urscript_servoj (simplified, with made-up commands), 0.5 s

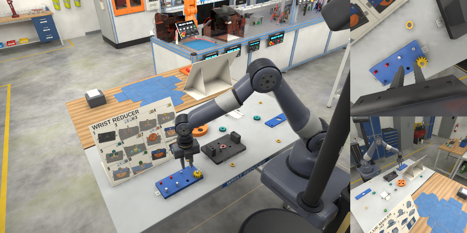R joints -58 46 73 0 61 73, 336 443 80, 0 -1 -100, -25 -97 1, 26. Torso joints 526. Base. Camera -294 804 834, 74 -38 -56, -50 -86 -8
servoj([-1.0146, 0.8097, 1.2685, -0.0066, 1.0689, 1.2742])
rq_move(196)
set_torso([0.526])
set_base([0.000, 0.000, 0.0000])

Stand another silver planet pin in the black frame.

servoj([-1.1174, 0.9446, 1.0359, -0.0104, 1.1614, 1.3775])
set_base([0.000, 0.000, -0.0003])
